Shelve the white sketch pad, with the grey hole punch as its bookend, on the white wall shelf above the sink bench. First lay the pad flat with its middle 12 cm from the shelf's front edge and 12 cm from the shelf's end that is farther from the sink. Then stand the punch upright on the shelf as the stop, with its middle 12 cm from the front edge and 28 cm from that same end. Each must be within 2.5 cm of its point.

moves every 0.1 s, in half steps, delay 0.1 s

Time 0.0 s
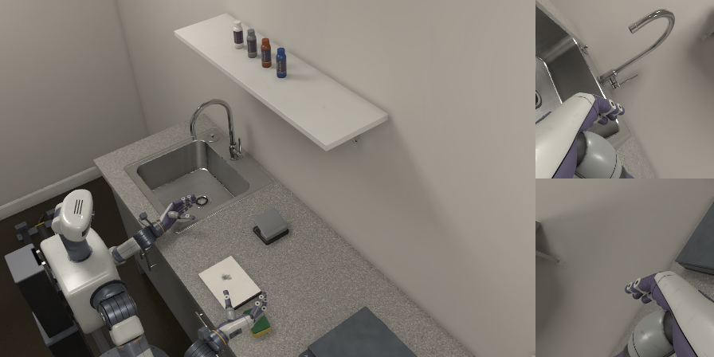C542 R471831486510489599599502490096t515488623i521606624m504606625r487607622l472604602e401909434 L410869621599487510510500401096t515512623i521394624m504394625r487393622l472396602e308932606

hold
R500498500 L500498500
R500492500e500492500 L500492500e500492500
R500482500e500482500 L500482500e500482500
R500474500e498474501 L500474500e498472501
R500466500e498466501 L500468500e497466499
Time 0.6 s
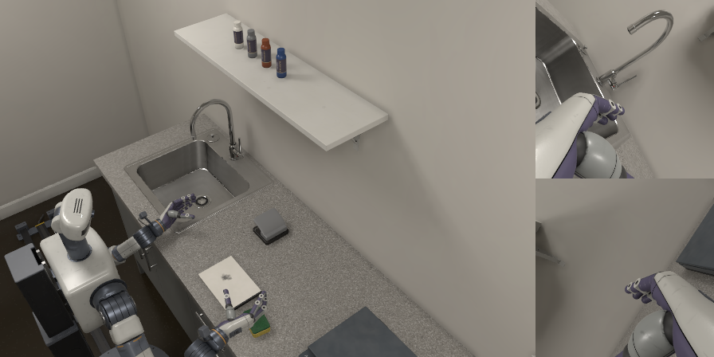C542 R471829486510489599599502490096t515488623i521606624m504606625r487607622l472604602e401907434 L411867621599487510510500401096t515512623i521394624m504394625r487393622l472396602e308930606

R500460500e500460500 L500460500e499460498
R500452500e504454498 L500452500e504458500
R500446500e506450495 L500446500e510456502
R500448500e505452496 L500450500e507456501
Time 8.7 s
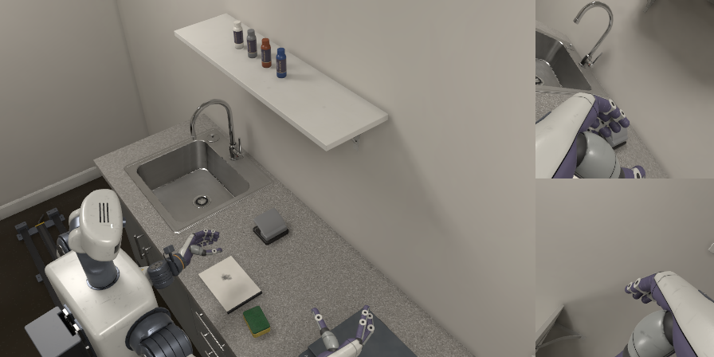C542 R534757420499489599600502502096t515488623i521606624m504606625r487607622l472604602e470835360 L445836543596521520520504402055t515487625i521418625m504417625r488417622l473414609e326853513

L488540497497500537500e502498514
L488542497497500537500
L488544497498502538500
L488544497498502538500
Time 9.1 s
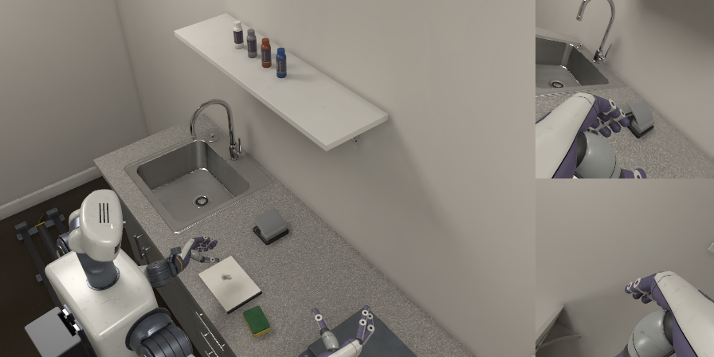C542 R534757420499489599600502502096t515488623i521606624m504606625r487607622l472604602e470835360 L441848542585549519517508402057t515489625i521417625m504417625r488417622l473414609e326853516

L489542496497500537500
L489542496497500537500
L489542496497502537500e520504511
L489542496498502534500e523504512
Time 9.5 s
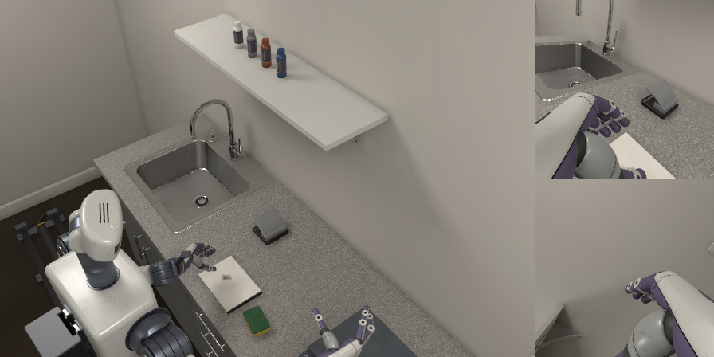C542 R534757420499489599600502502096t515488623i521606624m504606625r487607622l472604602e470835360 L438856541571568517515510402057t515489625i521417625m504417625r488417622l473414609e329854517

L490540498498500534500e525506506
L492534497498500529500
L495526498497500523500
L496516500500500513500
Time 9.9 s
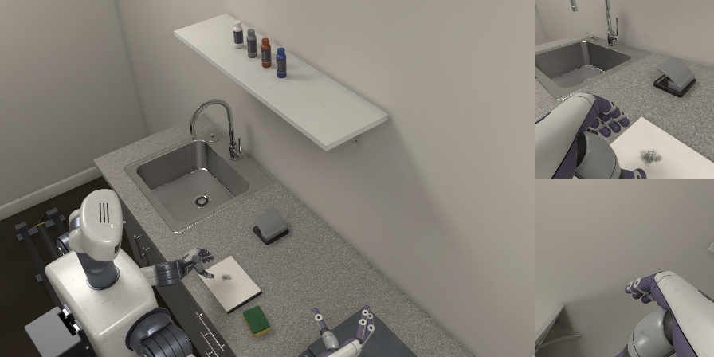C542 R534757420499489599600502502096t515488623i521606624m504606625r487607622l472604602e470835360 L436865540554583515512511401057t515489625i521417625m504417625r488417622l473414609e334855518

hold
L500500500
hold
L505500502
L526506510
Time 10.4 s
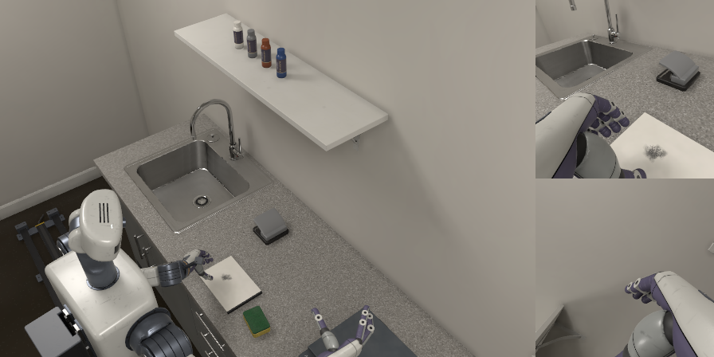C542 R534757420499489599600502502096t515488623i521606624m504606625r487607622l472604602e470835360 L435866540551585515511511401057t515489625i521417625m504417625r488417622l473414609e335855518

L553512520
L576514527e571510512
L589516532e582506516
L595518534e586504511
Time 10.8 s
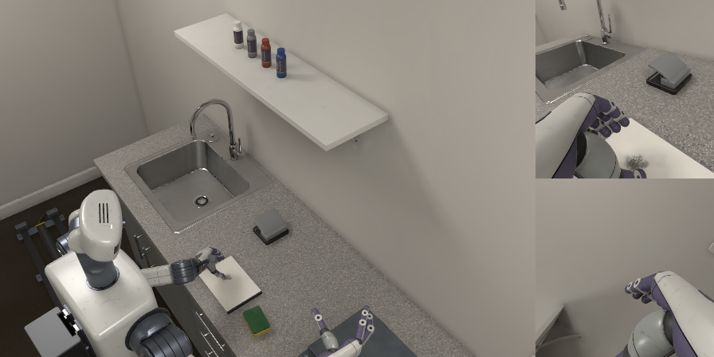C542 R534757420499489599600502502096t515488623i521606624m504606625r487607622l472604602e470835360 L450869546551585516511511401057t515489625i521417625m504417625r488417622l473414609e349857520

L592520533497500499500e585500508
L592522533e582494507
L589528532e577486520
L569546526e556482527
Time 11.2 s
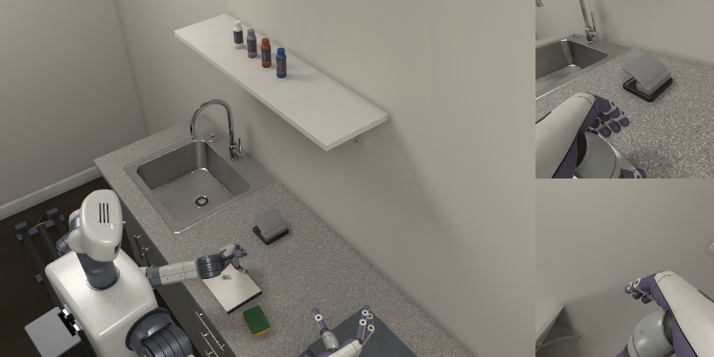C542 R534757420499489599600502502096t515488623i521606624m504606625r487607622l472604602e470835360 L470874553551585514511510401057t515489625i521417625m504417625r488417622l473414609e367856523

L548560518e534488517
L522558510e513496500
L505546502e504502494
L499526498
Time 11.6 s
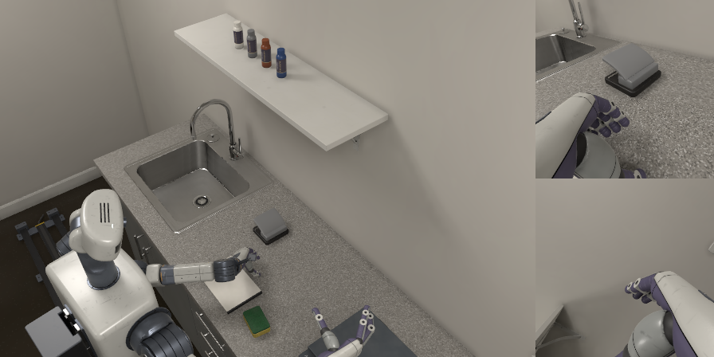C542 R534757420499489599600502502096t515488623i521606624m504606625r487607622l472604602e470835360 L476886555551585515511510401057t515489625i521417625m504417625r488417622l473414609e372854524

L499508498
L500502500
hold
L497502499
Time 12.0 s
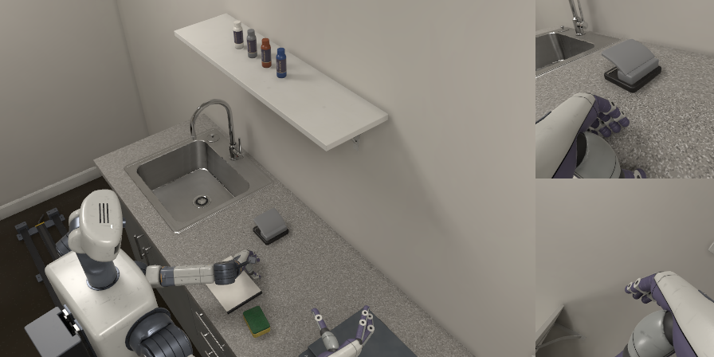C542 R534757420499489599600502502096t515488623i521606624m504606625r487607622l472604602e470835360 L476886555551585515511510401057t515489625i521417625m504417625r488417621l473414609e371854524

L488502492
L477502484
L465502476
L458502471
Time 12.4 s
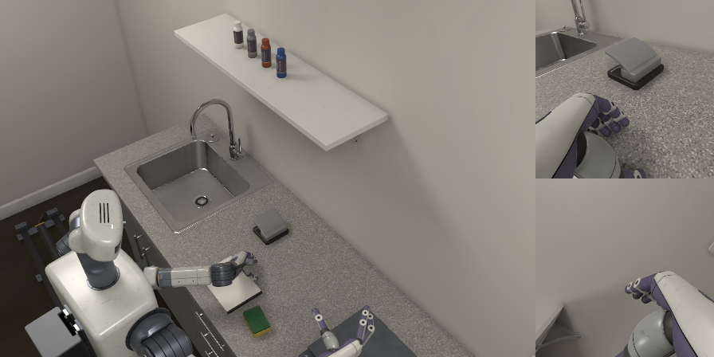C542 R534757420499489599600502502096t515488623i521606624m504606625r487607622l472604602e470835360 L473886553551585515511510401057t515489625i521417625m504417625r488416622l473414609e369855523

L451502465e456508489
L445502461r499501500e449508490
L443502462e449506488
L446502463e450506486
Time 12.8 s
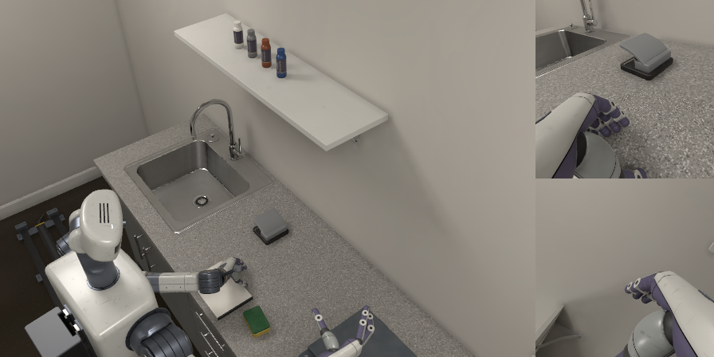C542 R534757420499489599600502502096t515488623i521606624m504606625r487607622l472604602e470835360 L463886546551585515511510401057t516489625i521417625m504417625r488416622l473414609e360857521

L451502465e455502488
L458502471t499501499
L465502476l499501500
L474502481
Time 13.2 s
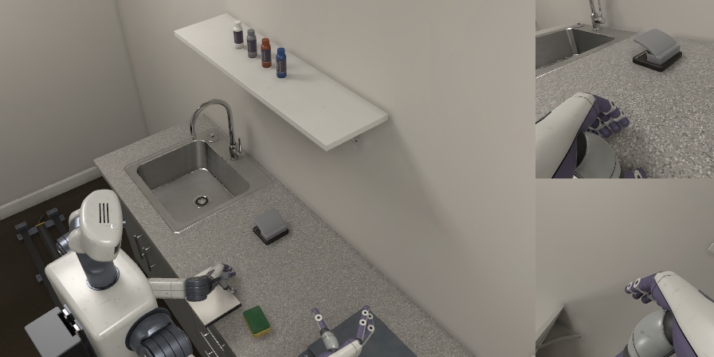C542 R534757420499489599600502502096t515488623i521606624m504606625r487607622l472604602e470835360 L453886539551585515511510401057t515489624i521417625m504417625r487416621l473414609e350857518

L484502490t499500500l499500500
hold
hold
hold
hold
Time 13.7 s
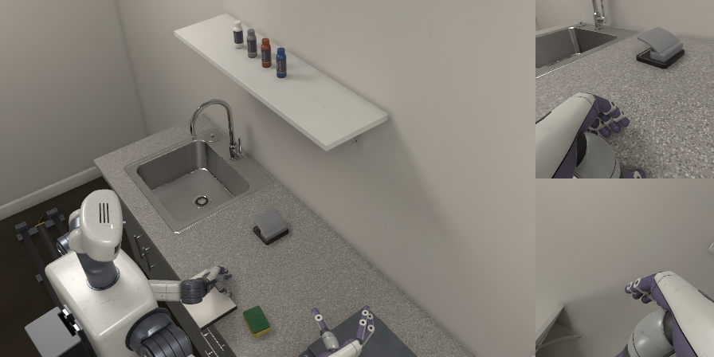C542 R534757420499489599600502502096t515488623i521606624m504606625r487607622l472604602e470835360 L451886537551585515511510401058t515489624i521417625m504417625r487417621l472414609e347858517

L499486498510504498500
L499470498519508494500
L497456497527514492500
L492454493531516490500l501500500e472488526
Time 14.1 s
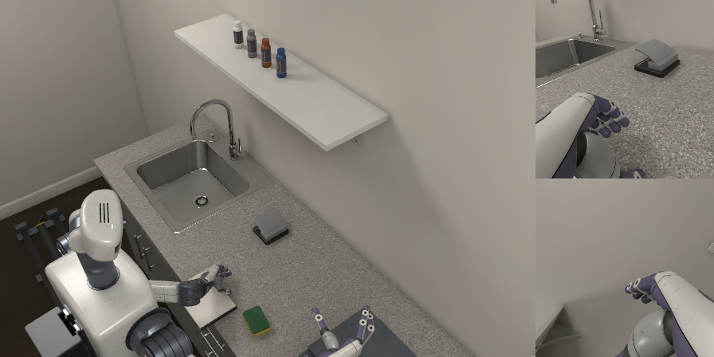C542 R534757420499489599600502502096t515488623i521606624m504606625r487607622l472604602e470835360 L451882537554582520508519402058t515489624i521417625m504417625r487417622l472414609e346857518

L478464486533516490500
L464478479533518490500
L452490471533518490500
L443496467534518489500
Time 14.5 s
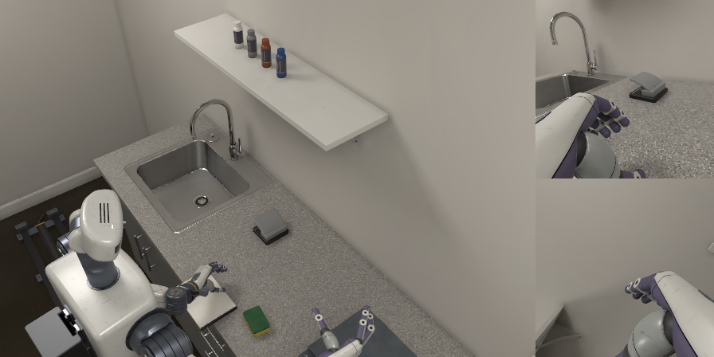C542 R534757420499489599600502502096t515488623i521606624m504606625r487607622l472604602e470835360 L445875534562572531498542409058t515489624i521417625m504417625r487417622l473414609e337854522

L440498466534516489500e440472514
L440500466533516491500
L441500467533518491500
L440500466533518490500
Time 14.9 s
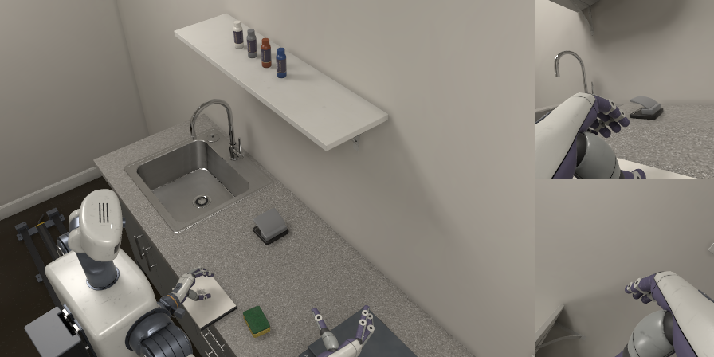C542 R534756420499489599600502502096t515488623i521606624m504606625r487607622l472604602e470835360 L433874527571558539491563423058t515489624i521417625m504417625r487417622l473414609e325849524

L440500466533518490500
L442500465533518490500
L441500467534518489500
L442500469534516489500
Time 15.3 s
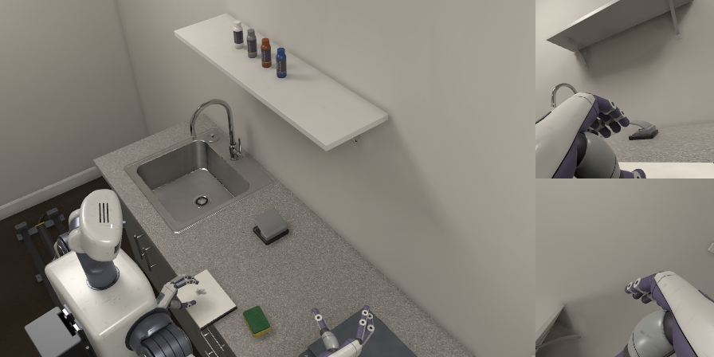C542 R534757420499489599600502502096t515488623i521606624m504606625r487607622l472604602e470835360 L421873519580543542487581443058t515489624i521417625m504417625r487417622l473414609e316843527

L445508470533516491500
L450518472533518491500
L460544479533518490500
L473568484531516490500
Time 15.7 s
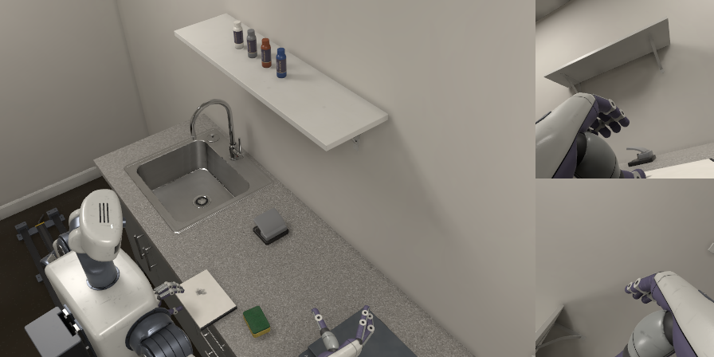C542 R534757420499489599600502502096t515488623i521606624m504606625r487607622l472604602e470835360 L409875513588526539487593466058t515489624i521417625m504417625r487417622l473414609e312839528

L485576491525512493500
L495566498517510494500
L500540500
L500514500
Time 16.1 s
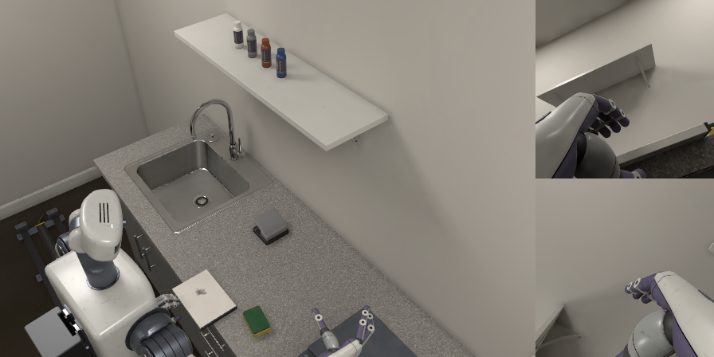C542 R534757420499489599600502502096t515488623i521606624m504606625r487607622l472604602e470835360 L407889511593515535491598483058t515489624i521417625m504417625r487417622l473414609e318845525

L500502500501500502500
hold
L503500503t500494500i500505500m500505500r500505500l500505500
L518500510506502499500
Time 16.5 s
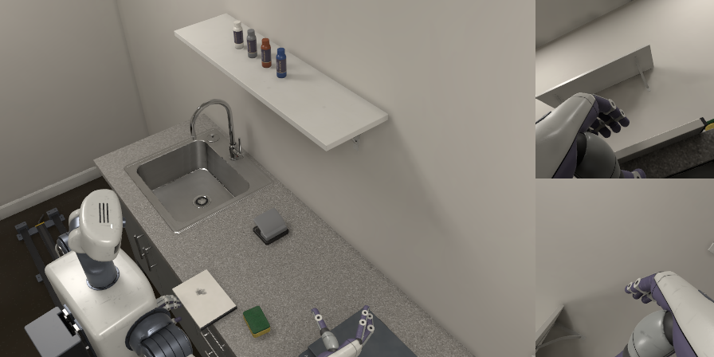C542 R534757420499489599600502502096t515488623i521606624m504606625r487607622l472604602e470835360 L407890512593515535490598484056t515488624i521418626m504418625r487418622l473416609e319846524

L536502517512504497500i500505500m500505500r500505500l499504500
L546502523514506496500t500496500i500505500m500505500r500505500l499504500
L546502523514506496500t500496500i500505500m500505500r500505500l500505500
L537500518512506497500i500505500m500505500r500505500l500505500
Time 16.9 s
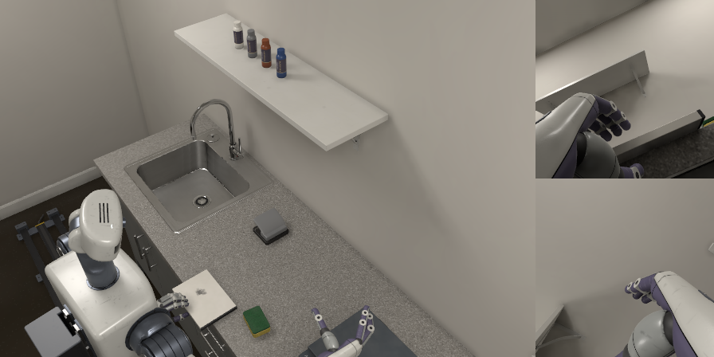C542 R534757420499489599600502502096t515488623i521606624m504606625r487607622l472604602e470835360 L415890516594509532492599493042t515482624i521425626m504425625r487425622l472422609e325848527

L527500512510504498500t500497500i500505500m500505500r500505500l500505500
L514500507t500497500i500506500m500505500r500505500l500505500
Lt500497500i500506500m500505500r500505500l500505500
Lt500496500i500506500m500505500r500505500l500505500
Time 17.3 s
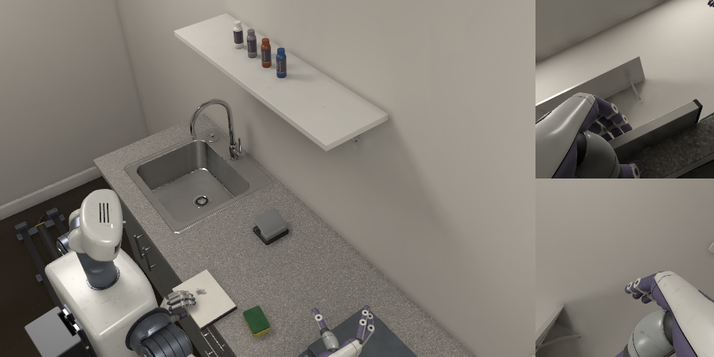C542 R534757420499489599600502502096t515488623i521606624m504606625r487607622l472604602e470835360 L419890517595507531493600498034t515479624i521431626m504430625r487430622l473428609e328849528

Lt500496500i500506500m500505500r500505500l500505500
Lt500496500i500506500m500505500r500505500l500505500
L500500500500502500500t500496500i500506500m500505500r500505500l500505500
Lt500496500i500506500m500505500r500505500l500505500
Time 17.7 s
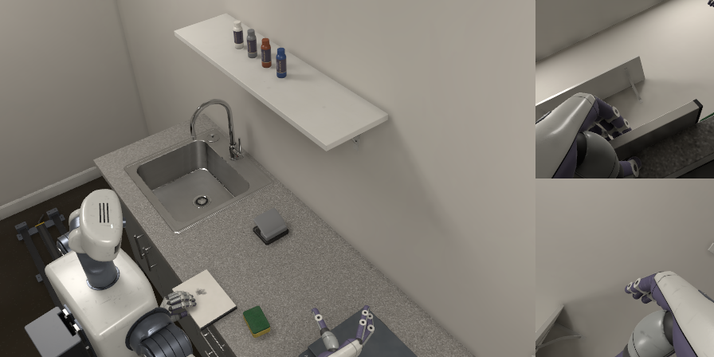C542 R534757420499489599600502502096t515488623i521606624m504606625r487607622l472604602e470835360 L419890517595507531493600498021t515474624i521439626m504437625r487437622l473435609e328848528

L500500500500500500500t500496500i500506500m500505500r500505500l500505500
Lt500496501i500502500m500505500r500505500l500505500
Lt500496500i500501499m500506500r500505500l500505500
Lt500495500m500500499r501501500l500505500
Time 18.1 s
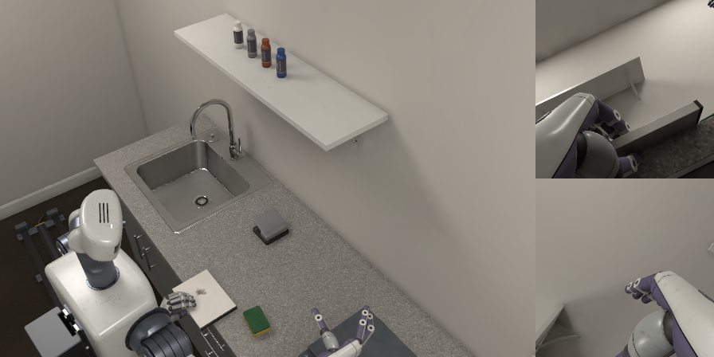C542 R534757420499489599600502502096t515488623i521606624m504606625r487607622l472604602e470835360 L419890517595507531493600498014t515470625i521442626m504442626r487442622l473440609e328848528

Lt500494500l500505500
Lt500494500l500504500
Lt500494498i500504499m500503499r500503499l500501500
Lt502481492i499512496m500508498r500504498l501503499
Lt504468484i499519492m500511495r500506497
